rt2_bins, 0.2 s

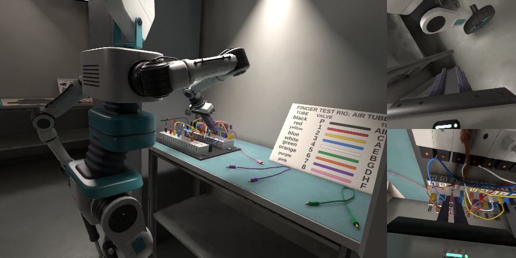R 544 -10 956, 64 0 -77, -1 100 0, 12. L 63 372 513, 49 -19 -85, -77 36 -52, 30. Base. Camera -325 -834 1207, 65 73 -21, 75 -65 5

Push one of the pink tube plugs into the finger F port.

0 128 127 124 128 128 128 254 128 128 128 128 128 128 196 128 128 128
